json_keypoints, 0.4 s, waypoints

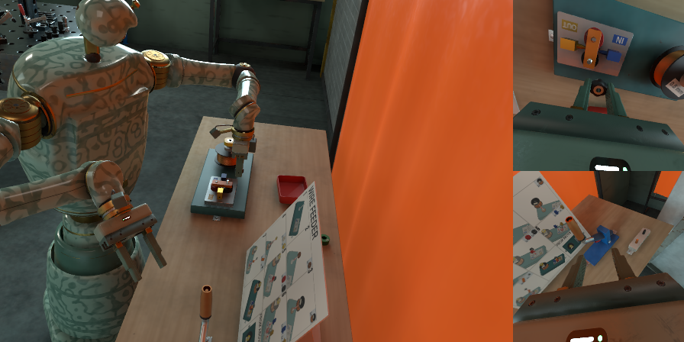R 553 -328 217, 78 -21 -59, -27 -96 -1, 48. L 430 240 109, 1 -1 -100, -44 90 -1, 27. Base. Camera 1006 -821 886, -37 76 -54, 87 49 9
{"right": {"points": [459.8, -302.4, 287.7, 562.3, -295.4, 217.1, 544.2, -360.4, 216.6]}, "left": {"points": [429.3, 240.5, 229.4, 419.7, 260.9, 109.3, 440.1, 218.7, 109.6]}, "base": [0.0, 0.0, 0.000]}

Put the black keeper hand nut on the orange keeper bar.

{"right": {"points": [459.8, -302.3, 287.7, 562.3, -295.2, 217.1, 544.2, -360.3, 216.6]}, "left": {"points": [411.4, 207.6, 235.0, 401.2, 221.6, 114.9, 422.5, 191.4, 115.2]}}
